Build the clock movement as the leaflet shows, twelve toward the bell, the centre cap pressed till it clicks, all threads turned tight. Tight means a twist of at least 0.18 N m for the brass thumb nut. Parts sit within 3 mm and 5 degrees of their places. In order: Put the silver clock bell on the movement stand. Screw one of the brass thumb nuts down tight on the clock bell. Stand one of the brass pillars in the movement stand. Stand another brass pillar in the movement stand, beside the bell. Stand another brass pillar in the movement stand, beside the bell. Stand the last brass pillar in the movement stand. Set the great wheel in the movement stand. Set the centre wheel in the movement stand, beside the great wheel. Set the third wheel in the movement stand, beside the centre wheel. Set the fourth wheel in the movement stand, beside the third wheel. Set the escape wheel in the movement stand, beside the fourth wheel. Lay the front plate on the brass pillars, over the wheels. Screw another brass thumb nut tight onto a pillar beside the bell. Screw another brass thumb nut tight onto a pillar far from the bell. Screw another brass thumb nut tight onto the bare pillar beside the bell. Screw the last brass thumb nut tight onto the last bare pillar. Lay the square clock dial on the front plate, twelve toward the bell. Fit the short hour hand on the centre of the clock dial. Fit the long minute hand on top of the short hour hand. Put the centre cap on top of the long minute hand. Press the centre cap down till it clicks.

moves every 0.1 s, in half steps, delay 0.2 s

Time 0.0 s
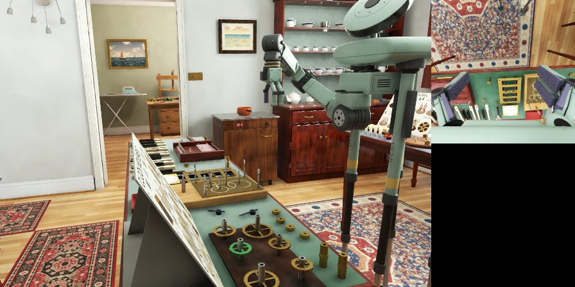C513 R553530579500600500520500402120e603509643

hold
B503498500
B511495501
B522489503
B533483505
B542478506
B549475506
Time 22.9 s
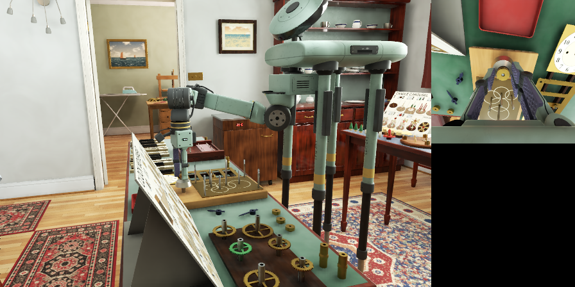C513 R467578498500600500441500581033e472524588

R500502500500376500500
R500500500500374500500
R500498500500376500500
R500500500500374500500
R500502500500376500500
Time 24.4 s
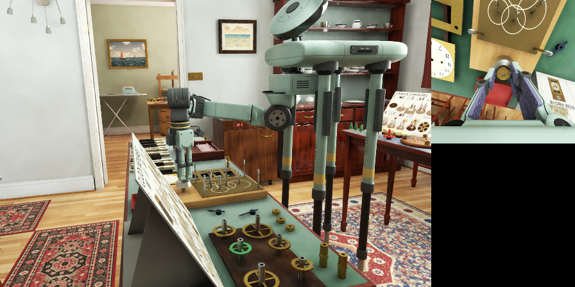C513 R467578498500600500558500418024e470533587

hold
R500500500500508500500
R500500500500550500500
R500500500500596500500
R500500500500620500500
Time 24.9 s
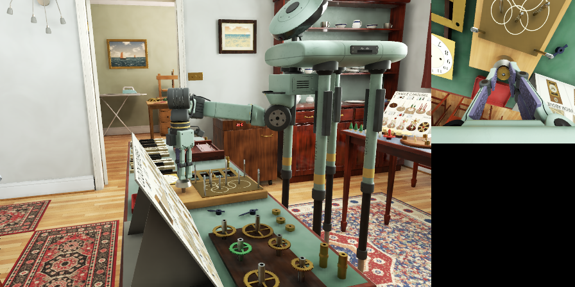C513 R467578498500600500554500416023e470533587

R499500498500622500500
R499500498500626500500
R499500498500626500500
R499500498500624500500
R499500498500624500500
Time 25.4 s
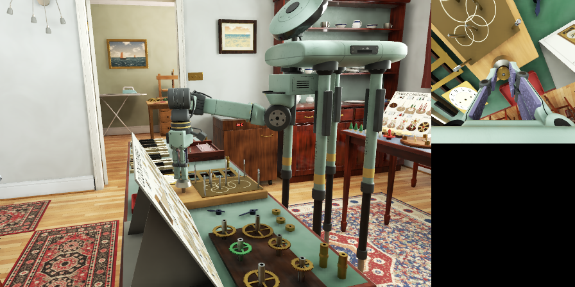C513 R467578498500600500452500412023e471528588

R497500499500624500500
R497500499500626500500
R497500499500624500500
R497500499500626500500
R497500499500624500500
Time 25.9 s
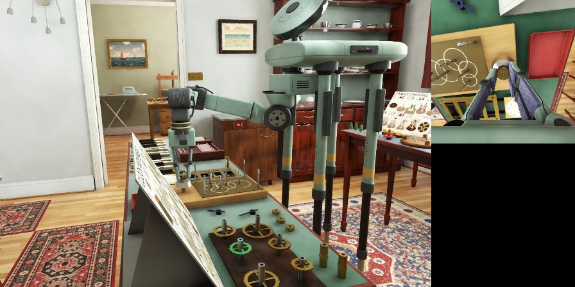C513 R467578498500600500400500505023e473521588

R497500499500624500500
R497500499500626500500e508474498
R497500499500626500500
R498500501500628500500e500500500
R498498501500626500500
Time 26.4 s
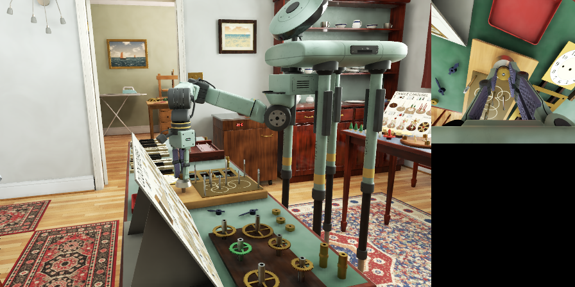C513 R467578498500600500461500592023e475514588

R498498501500626500500e500502500
R498498501500624500500e498504501
R498498501500626500500
R498498501500618500500
R499498503500576500500
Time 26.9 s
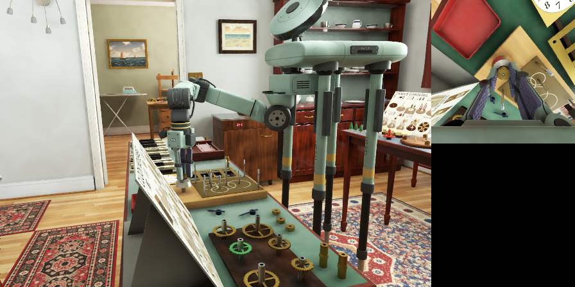C513 R467578498500600500565500576023e475514588

R499498503500530500500
hold
hold
R500498500500500500510
hold
